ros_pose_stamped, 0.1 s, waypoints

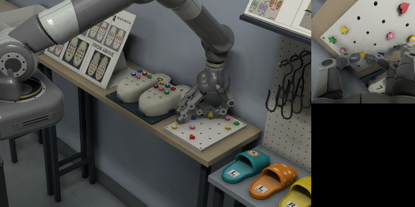R 684 -100 21, 0 0 -100, -88 48 0, 10, tips 0 -19 158, 30 108 169, 0 14 160, -30 104 172. Camera -350 -1234 941, 50 71 -50, 83 -56 4
pose: {position: {x: 0.6836, y: -0.0999, z: 0.0207}, orientation: {x: -0.508, y: 0.861, z: -0.001, w: 0.000}}
gripper: {position: 0.0104}
thumb: {thumb_x: 0.0000, thumb_y: -0.0193, thumb_z: 0.1579}
index: {index_x: 0.0303, index_y: 0.1084, index_z: 0.1694}
middle: {middle_x: 0.0000, middle_y: 0.0144, middle_z: 0.1598}
ring: {ring_x: -0.0303, ring_y: 0.1044, ring_z: 0.1716}

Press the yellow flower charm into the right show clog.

pose: {position: {x: 0.6828, y: -0.0993, z: 0.0312}, orientation: {x: -0.508, y: 0.861, z: -0.001, w: 0.000}}
gripper: {position: 0.0000}
thumb: {thumb_x: 0.0000, thumb_y: -0.0156, thumb_z: 0.1559}
index: {index_x: 0.0303, index_y: 0.1047, index_z: 0.1713}
middle: {middle_x: 0.0000, middle_y: 0.0095, middle_z: 0.1579}
ring: {ring_x: -0.0303, ring_y: 0.1005, ring_z: 0.1737}
